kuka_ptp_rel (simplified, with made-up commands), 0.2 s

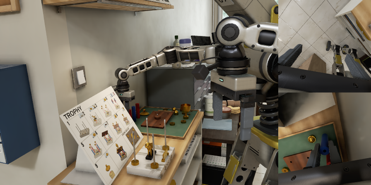R joints 87 56 -103 68 94 -75 -41, 512 -419 99, 1 0 -100, 80 -60 1, 21. L joints 139 77 -120 117 -72 102 -140, 342 344 305, 0 0 -100, 0 -100 0, 110. Torso joints 437. Base. Camera 629 843 535, -15 -96 -25, -98 17 -6

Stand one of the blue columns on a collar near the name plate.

R: PTP_REL {A1 4.10, A2 1.11, A3 0.97, A4 1.95, A5 0.15, A6 -4.77, A7 0.78}
R: GRIP(13.0)
L: PTP_REL {A1 -0.19, A2 0.13, A3 -0.15, A4 0.17, A5 -0.24, A6 -0.26, A7 0.00}
SET_torso({t1 2.1})
